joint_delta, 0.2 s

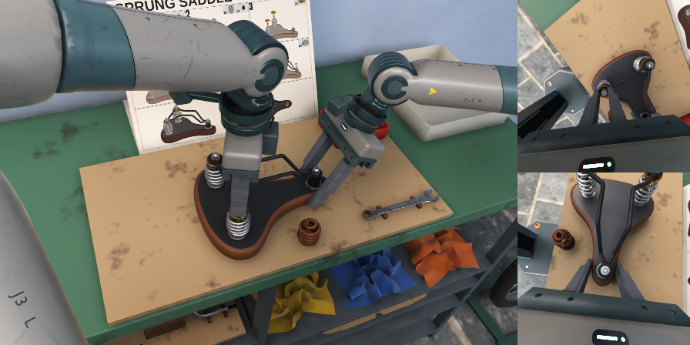R joints 96 47 -95 109 -73 66 -31, 579 -140 33, 0 43 -91, 100 -1 0, 55. L joints 129 16 -117 107 124 -68 141, 520 29 129, 0 1 -100, 91 -41 0, 20. Torso joints 591. Base. Camera 109 207 676, 61 -31 -73, -38 -92 8

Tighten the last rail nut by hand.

R500500500499501501498490 L523489471502521526652500 B500500500
